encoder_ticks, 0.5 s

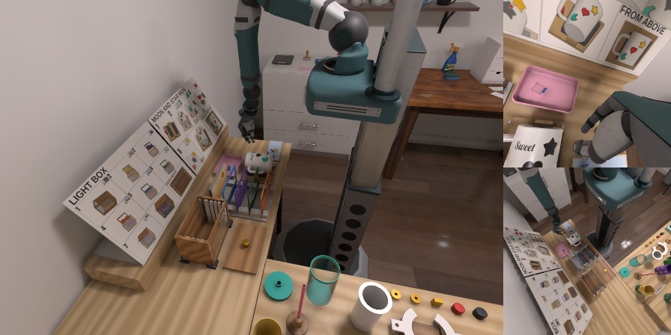R joints 10 66 116 -10 17, 412 -39 129, -42 25 -87, 79 -38 -49, 6, tips 15 31 124, 15 62 125, 6 43 74. Torso joints 936. Base. Camera 39 922 849, 28 -71 -65, -94 -33 -5
2164,2804,3368,1930,2240,6,15,31,124,15,62,125,6,43,74,936,0,0,2048

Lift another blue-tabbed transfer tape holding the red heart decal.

2242,2902,3431,1634,1786,7,15,31,124,15,62,125,6,43,74,936,0,0,2048
